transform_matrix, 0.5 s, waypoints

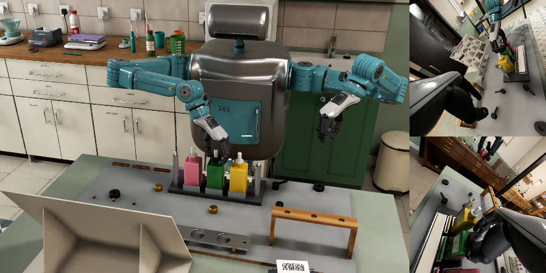R 484 -1 152, -1 -3 -100, 51 86 -3, 42, tips 15 19 124, 24 75 125, 7 76 125. L 465 330 254, 0 0 -100, -71 71 0, 11, tips 15 -28 124, 15 -65 126, 6 -43 74. Base. Camera 1622 247 834, -86 -21 -46, -24 97 0
right matrix: -0.862 0.506 -0.007 0.484 0.506 0.862 -0.030 -0.001 -0.009 -0.029 -1.000 0.152; gripper: 0.042; thumb: 0.015 0.019 0.124; index: 0.024 0.075 0.125; middle: 0.007 0.076 0.125
left matrix: -0.708 -0.706 0.002 0.465 -0.706 0.708 -0.001 0.330 0.000 -0.002 -1.000 0.254; gripper: 0.011; thumb: 0.015 -0.028 0.124; index: 0.015 -0.065 0.126; middle: 0.006 -0.043 0.074
base: 0.000 0.000 0.000

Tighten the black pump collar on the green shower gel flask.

right matrix: -0.895 -0.446 0.017 0.486 -0.446 0.895 -0.021 -0.001 -0.006 -0.026 -1.000 0.152
left matrix: -0.708 -0.706 0.001 0.465 -0.706 0.708 -0.001 0.330 0.000 -0.002 -1.000 0.254; gripper: 0.010; thumb: 0.015 -0.029 0.124; middle: 0.006 -0.044 0.074
